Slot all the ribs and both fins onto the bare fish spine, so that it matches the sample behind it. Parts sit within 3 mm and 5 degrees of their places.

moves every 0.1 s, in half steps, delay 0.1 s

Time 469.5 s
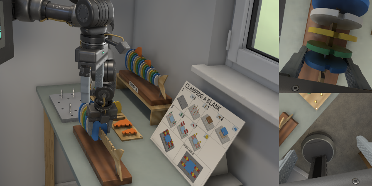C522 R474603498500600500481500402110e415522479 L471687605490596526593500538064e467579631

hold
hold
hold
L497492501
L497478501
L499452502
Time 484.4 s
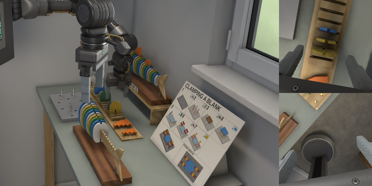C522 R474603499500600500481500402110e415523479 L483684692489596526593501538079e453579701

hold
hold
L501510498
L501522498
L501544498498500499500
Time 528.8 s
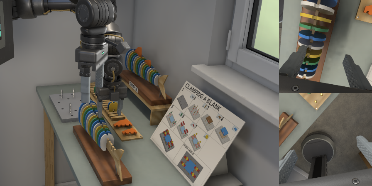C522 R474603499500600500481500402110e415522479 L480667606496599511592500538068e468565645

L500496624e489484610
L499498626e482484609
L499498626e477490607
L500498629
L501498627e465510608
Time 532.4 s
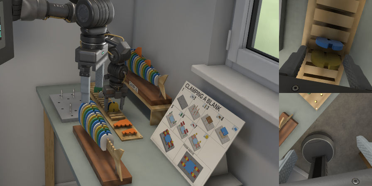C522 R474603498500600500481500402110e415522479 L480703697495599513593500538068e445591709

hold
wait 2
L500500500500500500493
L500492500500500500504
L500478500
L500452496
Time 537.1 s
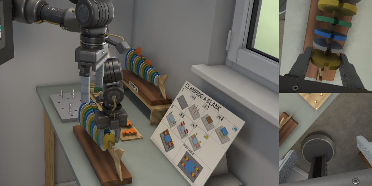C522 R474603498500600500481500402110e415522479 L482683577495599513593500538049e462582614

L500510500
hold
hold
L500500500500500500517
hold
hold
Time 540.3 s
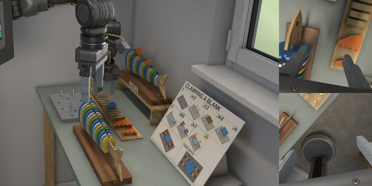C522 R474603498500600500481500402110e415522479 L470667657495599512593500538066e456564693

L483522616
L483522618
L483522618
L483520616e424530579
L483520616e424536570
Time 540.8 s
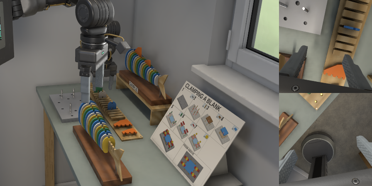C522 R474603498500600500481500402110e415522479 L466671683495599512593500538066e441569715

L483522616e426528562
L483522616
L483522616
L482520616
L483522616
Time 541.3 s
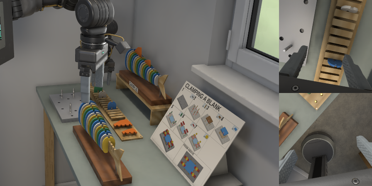C522 R474603498500600500481500402110e415522479 L462677714495599512593500538066e423575729

Re500498500 L483522618e449522527
L483522618e456520521
L482520616
L485518608
L488516594
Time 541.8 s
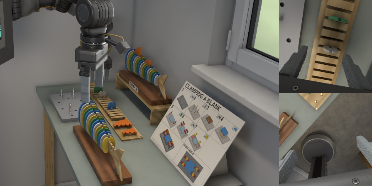C522 R474603499500600500481500402110e415522479 L458683742495599512593500538066e412579735

L490514575
L493510552
L495506533
L498502517
hold
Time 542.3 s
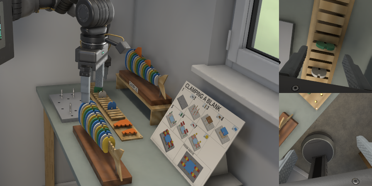C522 R474603499500600500481500402110e415522479 L456685756495599512593500538066e411581736

hold
hold
hold
L501510498
L498524499
L498546499502498501500
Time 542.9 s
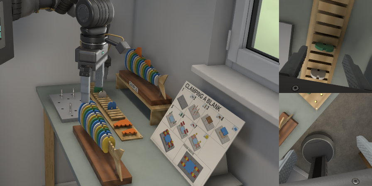C522 R474603498500600500481500402110e415522479 L456686757495599513593500538066e411581736

L500562500
L501566498
L500560500
L500542500
L498526499
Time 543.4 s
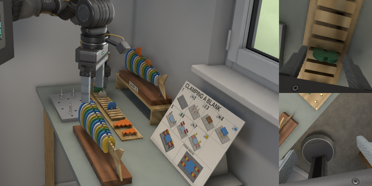C522 R474603498500600500481500402110e415522479 L456701757494599513592500538066e417587732

L498510499500500500500
hold
L500500500
L500500500500500500474
hold
hold
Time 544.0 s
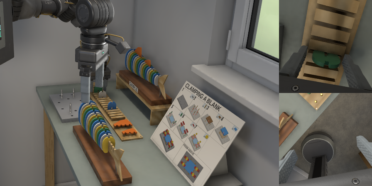C522 R474603498500600500481500402110e415522479 L455703757494599513592500538066e419589731

hold
hold
hold
L500498500
L500486500500500500493
L501468498500500500504
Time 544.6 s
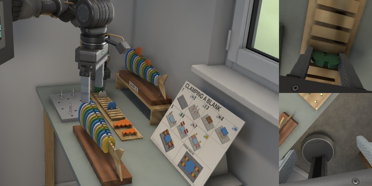C522 R474603498500600500481500402110e415522479 L455703757494599513592500538046e419589731

L502442487
L504422473
L508418442
L511430414
L515446392
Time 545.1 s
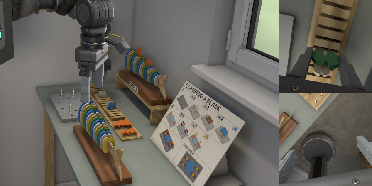C522 R474603499500600500481500402110e415522479 L457688750495599513592499538046e412582735

L519458383
L519468378
L518474375
L517476377
L519474378e560490467
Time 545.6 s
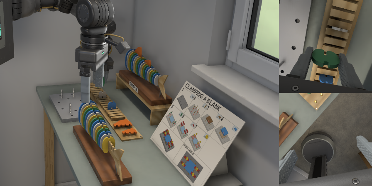C522 R474603498500600500481500402110e415522479 L461679722495599514592500539046e415580734

L518474380
L517474377
L516474376e575482447
Re499498502 L517474377e581468435
Re501506498 L519474378e582462427
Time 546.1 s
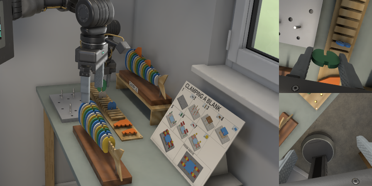C522 R474603499500600500481500402110e415522479 L465672693495599514592500539046e431577724

L517474377e580472419
L516474379e573470418
L517472377e571464408
L517474382e564466404
L516474379e559468397
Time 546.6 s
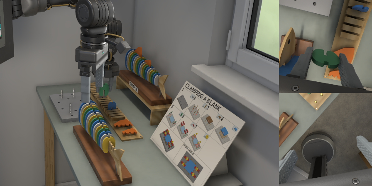C522 R474603498500600500481500402110e415522478 L469667666494599514592500539046e450569704

L516474379500502500500e552462394
L519472378e545468393
L518474380e538478390
L517474377e531482391
L516474379e523468380
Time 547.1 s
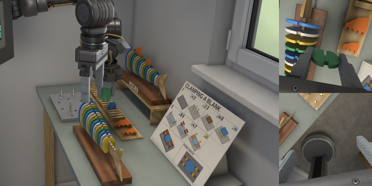C522 R474603498500600500481500402110e415522479 L474660634494599514593500538046e463562678

L516474379e515468383
L516474379e509476386
L516474379e504490391
L518472380e498492390
L518476380e491494387
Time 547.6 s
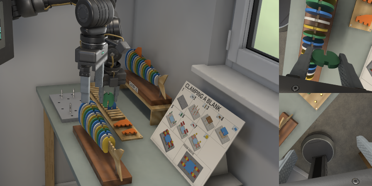C522 R474603498500600500481500402110e415523479 L478654608494599514593500538046e466556650

L518482380e484500381
L517492382e478510380
L514520393498500499500e477526391
L512550412e478550403
L509568444e484556432
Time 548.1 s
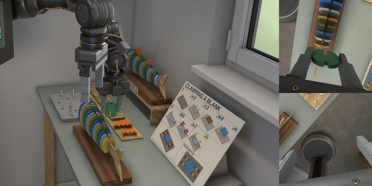C522 R474603498500600500481500402110e415523479 L482652580494599514593500538046e463558621

L506572470e490558457
L504556491
L501536498
L499518502
hold
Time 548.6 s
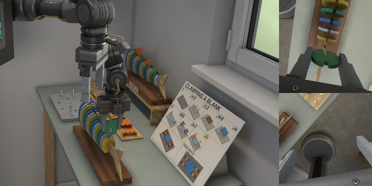C522 R474603498500600500481500402110e415523479 L484666571494599513593500538046e460569611

hold
hold
hold
L502508501
L502520501
L502540501
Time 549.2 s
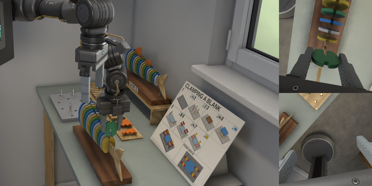C522 R474603498500600500481500402110e415523479 L484666572495599513593500538046e460570611

L502554501
L502560501
L500558500
L499550502501498498500
L500542500
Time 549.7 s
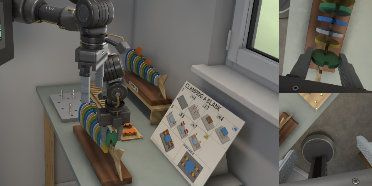C522 R474603498500600500481500402110e415523479 L484679572494599513593500538046e459579609

L500530500
L500522500
L500512500e498516499
Le499510497
hold
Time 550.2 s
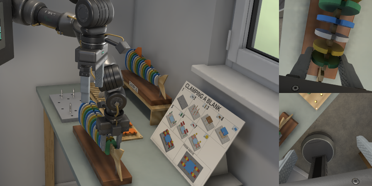C522 R474603498500600500481500402110e415523479 L484686572495599513592499539046e458586607

hold
hold
L500500500500500500516
hold
hold
hold
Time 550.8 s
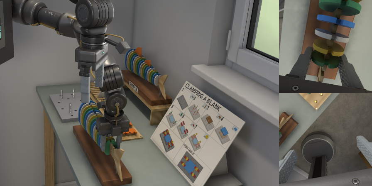C522 R474603498500600500481500402110e415522479 L484686572495599514592499539054e458586607

hold
hold
L500492500
L500478500
L501452503
L499422506
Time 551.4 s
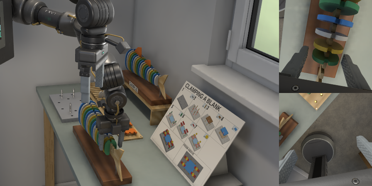C522 R474603498500600500481500402110e415522479 L484683572495599513592499539062e458585607

L499398520
L498392541497500501500
L495408569e527410591
L495436598497500501500e525424608
L494468617497500501500e522450620
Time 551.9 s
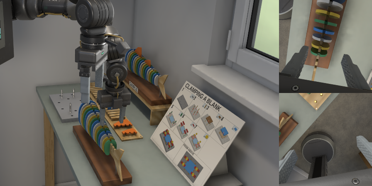C522 R474603498500600500481500402110e415523479 L484663578496599512592499539062e464568620

L493496624e518478627
L495512624496500500500
L493520624
L493522624496500498500
L492522625
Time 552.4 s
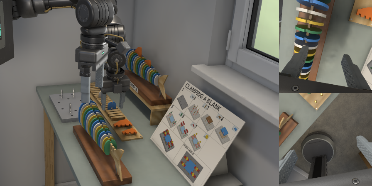C522 R474603498500600500481500402110e415523479 L482661610496600509592500538062e467561651

L493522624496500498500
L495522624
L495522624496500500500
L495520624
L494520622496500498500
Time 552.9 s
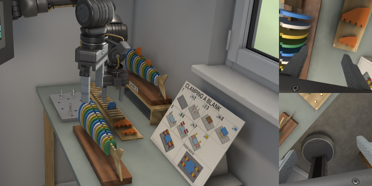C522 R474603498500600500481500402110e415523479 L481667640497600506592500538062e462564680

L494522622e448530608
L493522624496500498500e440538606
L495520624
L494520626496500498500
L494522622496500498500
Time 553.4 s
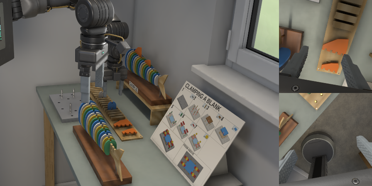C522 R474603499500600500481500402110e415523479 L480672670498600503592500538062e449571706

Re501500498 L495524620496500498500e435526571
L496528618
L494536604498500499500
L496544582
L498542555499500497500
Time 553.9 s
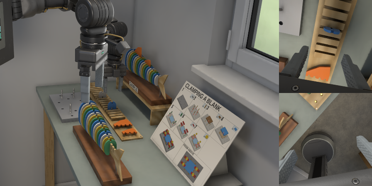C522 R474603498500600500481500402110e415523479 L478678695499600501593501538062e435576721

L499534529
L499522511
hold
L501502498500500500500
hold
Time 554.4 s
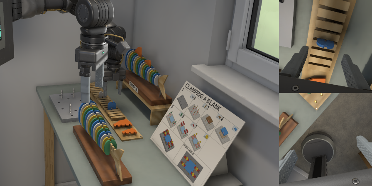C522 R474603498500600500481500402110e415523479 L478685703500600500593500538062e432580723

hold
L500510500
L498524499
L498546499
L500562500
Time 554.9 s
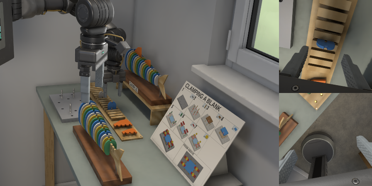C522 R474603498500600500481500402110e415523479 L478688703500600500593500538062e433581722

L502566501
L500560500e519526478
L500542500e511520486
L500526500e510514489
L498512499
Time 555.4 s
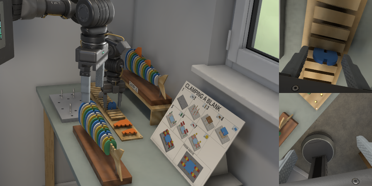C522 R474603498500600500481500402110e415523479 L478702703500600500593500538062e437587718

hold
hold
L500500500500500500475
hold
hold
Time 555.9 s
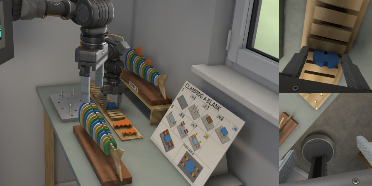C522 R474603498500600500481500402110e415523479 L478703703500600500593500538054e438589717

hold
L500496500
L500486500
L500470500500500500493
L500446491500500500504
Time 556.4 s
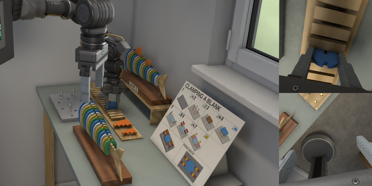C522 R474603498500600500481500402110e415523479 L478702703500600500593500538043e437588718

L500428478
L502422450
L504428422
L505442402e534472472
L508454393
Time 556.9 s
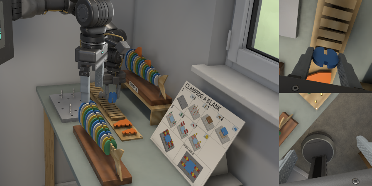C522 R474603499500600500481500402110e415523479 L478687694500600500593500538043e436581720

L506466387
L506470383
L506472383
L505474385e554486431
L505474385
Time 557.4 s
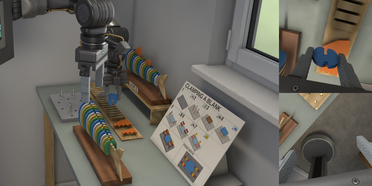C522 R474603499500600500481500402110e415523479 L480677665500600501593500538043e447577708

L506472383
L508470384
L508472384
L505474385e541486407
L505474385e536482402
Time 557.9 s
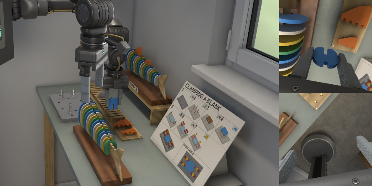C522 R474603498500600500481500402110e415523479 L482670637500600500593500538043e459574689

L506472387
L505472385
L505472385498500499500
L506472383e514470389
L507472385e508466388
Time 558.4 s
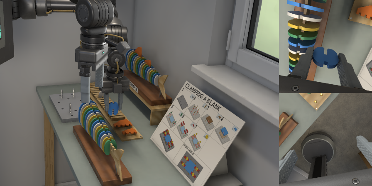C522 R474603498500600500481500402110e415523479 L483664609500600500593500538043e467571665

L508472384e501472383
L505474385
L505476385
L505490389
L505508398
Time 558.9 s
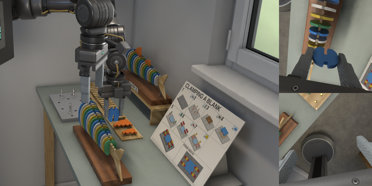C522 R474603498500600500481500402110e415523479 L485658584500600500593500538043e467566638

L503530421
L503542448
L501542476
L502530492
hold
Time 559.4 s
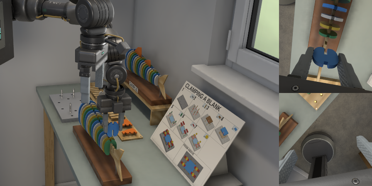C522 R474603498500600500481500402110e415523479 L486664567500600500593500538043e463572619

hold
L500500500
hold
hold
L499508502
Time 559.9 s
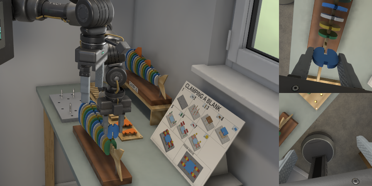C522 R474603498500600500481500402110e415523479 L486666567500600500593500538043e463574619

L501520503502500501500
L502540501
L501554498e493530483
L499558497
L500554500
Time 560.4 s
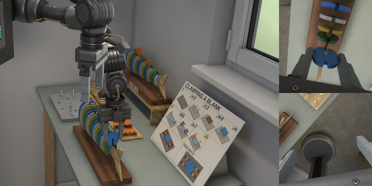C522 R474603498500600500481500402110e415523479 L486673567499600501593500538043e463578617

L499548502
L499542502
L500530500
L500522500
hold
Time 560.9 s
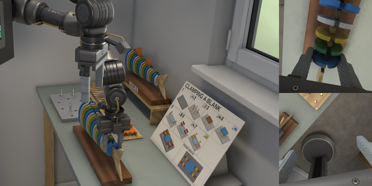C522 R474603499500600500481500402110e415523479 L486685567500600501593500538043e461586614

L500504500
hold
hold
L500500500500500500517
hold
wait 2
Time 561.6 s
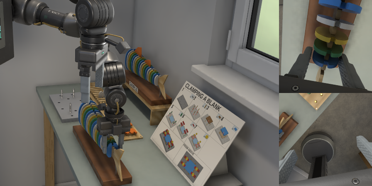C522 R474603498500600500481500402110e415523479 L486685567500600501593500538056e461587614

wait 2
L500494500
L500480500
L499454502
L499424506
L497402516
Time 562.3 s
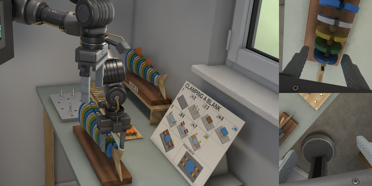C522 R474603498500600500481500402110e415523479 L486682567500600501593500538060e462584615

L496394536e519418553
L492406563
L488428588
L485460608
L485486617
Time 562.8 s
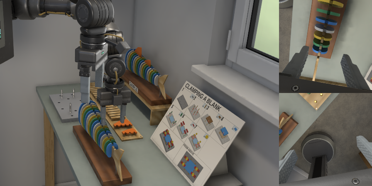C522 R474603498500600500481500402110e415522478 L485661575500600500593500538060e466567631

L485504622
L485514622e499498613
L484516621
L483516623
L484514621
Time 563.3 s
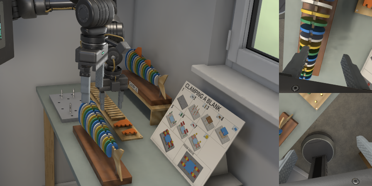C522 R474603499500600500481500402110e415523479 L482659603500600500593500538060e467565659

L484516624
L484518621e467504609
L484518619e462504602
L484516619e456504601
L484514619
